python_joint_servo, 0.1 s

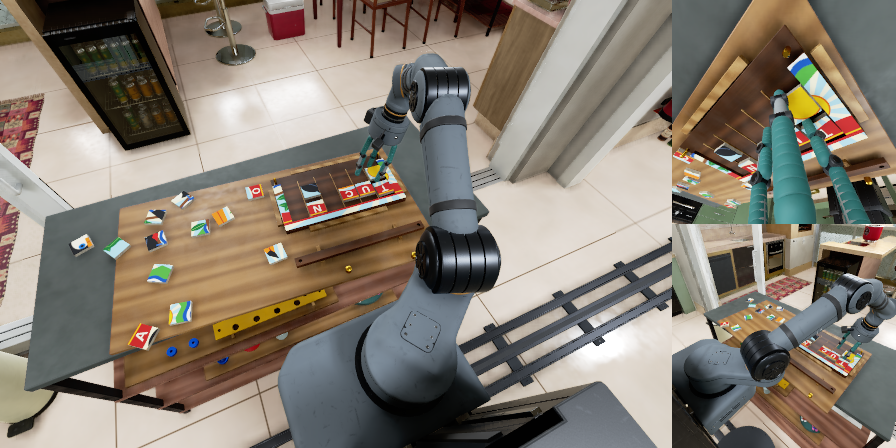R joints 55 -34 60 64 -3 72 -45, 605 -229 49, 3 25 -97, -8 -96 -25, 58. Torso joints 824. Base. Camera 5 140 767, 52 -22 -82, -39 -92 0
arm.servo_j([0.966, -0.595, 1.046, 1.116, -0.059, 1.249, -0.784])
arm.gripper.move(0.058)
torso.move(0.824)
base.move(0.000, 0.000, 0.000)

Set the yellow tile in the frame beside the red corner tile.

arm.servo_j([0.973, -0.602, 1.040, 1.130, -0.056, 1.242, -0.783])
arm.gripper.move(0.073)
